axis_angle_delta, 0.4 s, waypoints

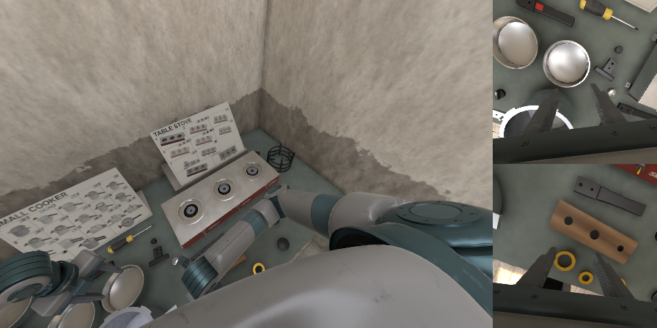R 197 71 100, 1 0 -100, 51 -86 0, 74. L 307 381 197, 0 0 -100, 74 -67 0, 62. Base. Camera 125 -23 852, 58 -22 -78, -35 -94 0

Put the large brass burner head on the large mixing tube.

right position: -5.1 -0.5 -4.4; rotation: -0.06 0.10 0.99 1.6
left position: 0.0 0.0 0.0; rotation: 0.99 -0.12 0.00 0.1
base: 0.0 0.0 0.0
